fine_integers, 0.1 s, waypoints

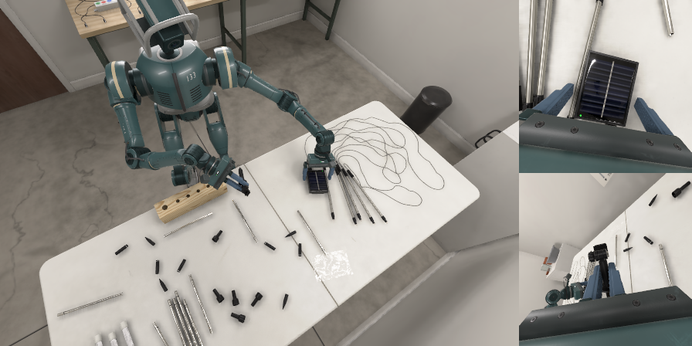R 593 157 969, 60 71 -38, 38 -67 -64, 12. L 538 520 771, 38 -9 -92, -22 -98 0, 110. Base. Camera 975 74 1770, -46 17 -87, 28 96 4
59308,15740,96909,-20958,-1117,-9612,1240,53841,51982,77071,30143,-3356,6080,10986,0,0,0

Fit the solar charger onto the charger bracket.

59305,15739,96917,-20999,-1243,-9579,0,53857,51994,77182,30144,-3357,6081,5009,-1,-10,5
